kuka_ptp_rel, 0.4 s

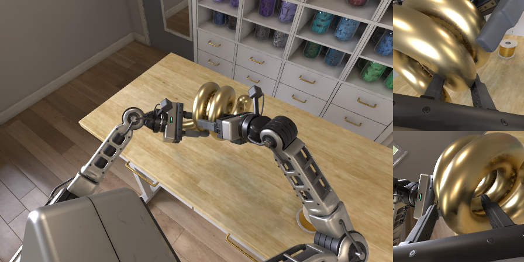R joints 51 76 -16 113 -80 65 19, 472 -289 259, 70 53 -48, 41 -85 -34, 75. L joints 74 -17 -42 52 -90 61 -69, 495 -269 208, -6 -95 -30, -91 17 -38, 40. Torso joints 399. Camera 33 -189 780, 61 -7 -79, -15 -99 -2

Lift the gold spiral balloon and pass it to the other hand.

R: PTP_REL {A1 -1.00, A2 1.95, A3 1.47, A4 0.27, A5 2.10, A6 -0.18, A7 -0.56}
L: PTP_REL {A1 -0.03, A2 0.03, A3 -0.03, A4 0.13, A5 -0.04, A6 -0.02, A7 0.10}
L: GRIP(38.3)
